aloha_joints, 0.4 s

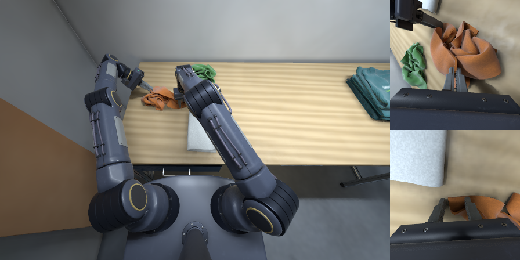R joints -38 82 -40 49 28 65 2, 597 64 814, -1 5 -100, -21 98 5, 42. L joints 17 77 -10 18 32 94 -3, 669 260 868, 0 -68 -73, -29 70 -65, 3. Torso joints 500. Base. Head 0 60. Camera 40 2 1496, 49 0 -87, 0 -100 0
[0.296, 1.337, -0.181, 0.309, 0.552, 1.638, -0.058, 0.03, -0.669, 1.424, -0.698, 0.848, 0.481, 1.135, 0.028, 0.38, 0.500, 0.000, 0.000, 0.000, 0.001, 1.052]

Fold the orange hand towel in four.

[0.296, 1.340, -0.180, 0.304, 0.552, 1.640, -0.056, 0.00, -0.671, 1.430, -0.700, 0.849, 0.481, 1.128, 0.034, 0.32, 0.499, 0.000, 0.000, 0.000, 0.001, 1.049]
